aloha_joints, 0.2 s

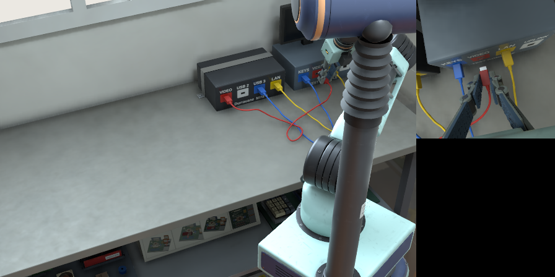R joints -99 -72 -129 55 -43 48 -19, 461 -625 65, 38 -17 -91, -41 -91 0, 17. Torso joints 406. Base. Camera -429 816 1112, 56 -55 -61, -72 -69 -4
[-1.727, -1.264, -2.253, 0.951, -0.753, 0.844, -0.332, 0.12, 0.406, 0.000, 0.000, 0.000]

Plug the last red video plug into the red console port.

[-1.751, -1.282, -2.249, 0.902, -0.752, 0.864, -0.344, 0.00, 0.406, 0.000, 0.000, 0.000]
